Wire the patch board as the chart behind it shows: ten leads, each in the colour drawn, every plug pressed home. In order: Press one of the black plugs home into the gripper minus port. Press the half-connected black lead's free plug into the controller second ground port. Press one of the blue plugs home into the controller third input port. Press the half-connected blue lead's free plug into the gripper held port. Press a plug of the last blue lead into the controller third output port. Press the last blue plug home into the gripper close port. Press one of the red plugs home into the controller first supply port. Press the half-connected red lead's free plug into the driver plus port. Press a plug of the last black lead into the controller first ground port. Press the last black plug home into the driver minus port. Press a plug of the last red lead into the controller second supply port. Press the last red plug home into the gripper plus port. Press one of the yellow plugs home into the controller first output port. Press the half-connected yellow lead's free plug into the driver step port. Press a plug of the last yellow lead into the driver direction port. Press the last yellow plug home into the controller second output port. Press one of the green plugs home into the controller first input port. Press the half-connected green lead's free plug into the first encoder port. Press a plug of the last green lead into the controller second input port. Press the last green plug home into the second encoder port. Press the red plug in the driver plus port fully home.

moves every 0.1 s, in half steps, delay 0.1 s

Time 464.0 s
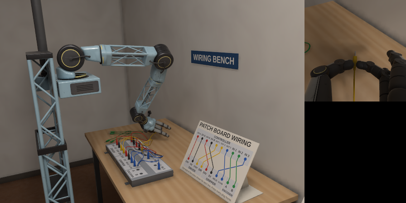C514 R501677733546567558585486449004t500484658i530598675m500512659r470596675e513533649

R500480500t500507496m500489494
R500456500t500508496m500488494
R499422498498500501500
R500394496496500502500e504398483
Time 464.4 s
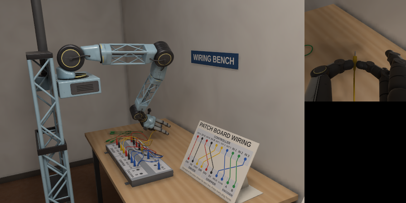C514 R501670733546567558585486449004t500484658i530595676m500512659r470595676e513530649

R500378489495498504500t500509495m500487493e512402438
R498376481493498505500t500511493m500483490e520420395
R497388458483494512500t500513492m500481488e515420378
R492406436473490518500t500515490m500478485e504404383
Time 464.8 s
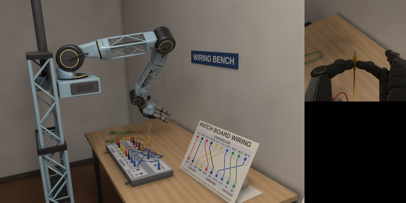C514 R500646730543571555586486450004t500484658i530595677m500512660r470595676e515510637

R490434426469488520500t500516489m500476483e492402412
R487464425468488521500e482410449
R488484427466490521500e477416477
R489488430465490520500e473418499
